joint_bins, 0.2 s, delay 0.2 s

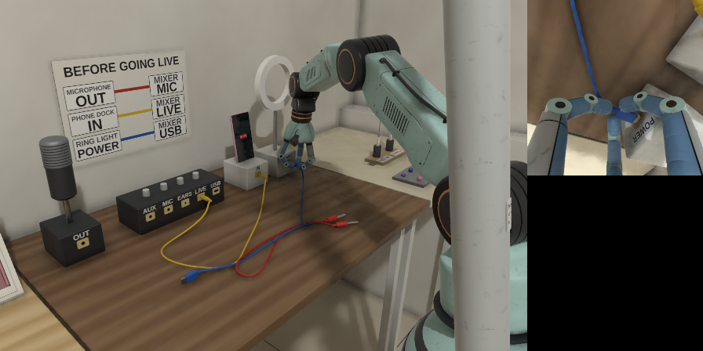R joints 30 49 55 9 63 -31, 572 -323 36, 8 0 -100, 100 -3 8, 14, tips 0 -13 133, 14 6 134, -14 7 134. Torso joints 157. Base. Camera -166 620 493, 63 -68 -38, -73 -68 0

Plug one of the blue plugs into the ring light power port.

128 128 127 128 127 128 0 128 134 125 122 124 123 135 124 123 128 128 128 128
